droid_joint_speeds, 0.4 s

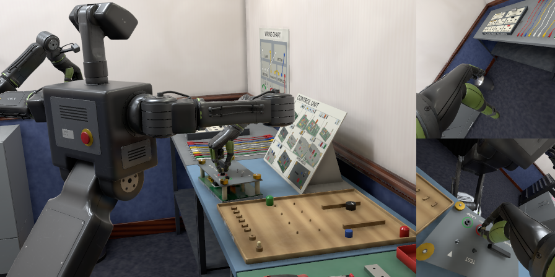R joints 88 41 -97 95 125 -88 -95, 377 -151 89, -4 -4 -100, -83 55 1, 0, tips 15 37 125, 16 56 126, 7 45 62, -10 43 56, -22 42 51. L joints 108 104 -65 117 86 -99 29, 300 501 321, -1 0 -100, -94 -35 1, 96, tips 15 12 123, 21 -106 124, 4 -106 125, -13 -107 122, -28 -104 102. Torso joints 358. Base. Camera -821 -1066 579, 75 61 -25, 62 -78 -5

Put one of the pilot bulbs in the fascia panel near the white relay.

[0.00, 0.00, 0.00, 0.00, 0.00, 0.00, 0.00, 0.94, -0.003, -0.033, 0.005, -0.005, 0.034, 0.008, 0.000, 0.000, 0.000, 0.000, 0.000, 0.000, 0.000, 0.000, 0.000, 0.00, 0.00, 0.00, 0.00, 0.00, 0.00, 0.00, 0.00, 0.000, 0.000, 0.000, 0.000, 0.000, 0.000, 0.000, 0.000, 0.000, 0.000, 0.000, 0.000, 0.000, 0.000, 0.000, 0.000, 0.000, 0.000, 0.000]
